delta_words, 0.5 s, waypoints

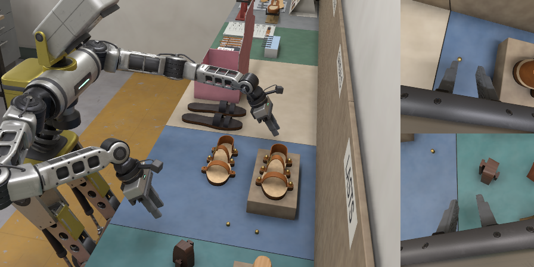R -96 830 954, 50 87 -2, -5 0 -100, 33. L 301 878 1459, 54 83 -13, -22 0 -97, 33. Base. Camera 965, 1 53 85, 100 -2 0

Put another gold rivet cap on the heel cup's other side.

R right 0 L right 29 down 46 away 11 tipnear 1 tipright 4 B500500500
